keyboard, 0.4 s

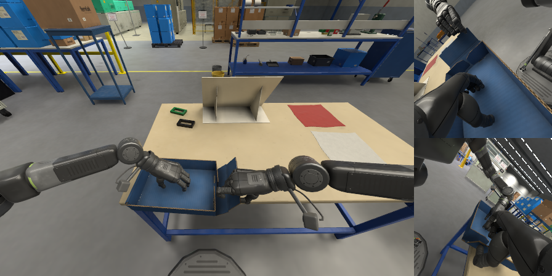R 71 435 175, -35 94 2, -93 -35 6, 26, tips 17 18 107, 16 75 107, 6 44 75, -10 40 66, -21 39 60. L -130 515 255, 1 100 1, -100 0 9, 69, tips 14 -5 124, 20 -88 125, 4 -89 125, -12 -91 122, -27 -90 109. Base. Head 0 39. Camera 532, 0 70 72, 100 0 0

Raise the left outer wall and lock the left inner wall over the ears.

R> a13 r7 w2 l3 x1 thumb 0 1 0 L> a1 z2
